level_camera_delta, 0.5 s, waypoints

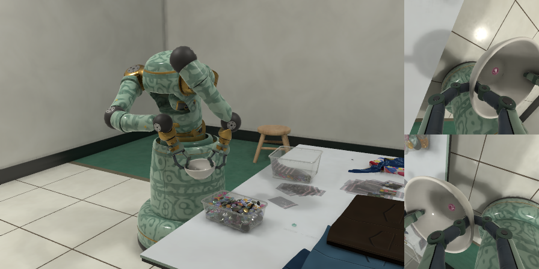R -62 428 1264, 42 91 0, -88 41 21, 0, tips 0 -4 94, 0 4 95. L 36 425 1251, -31 94 12, -94 -33 12, 0, tips 0 4 95, 0 -3 92. Camera 526, 0 24 97, 100 1 0

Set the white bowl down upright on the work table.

R500499500500500500519t500488502i500512502 L500500500500500500500t500471471i500532466
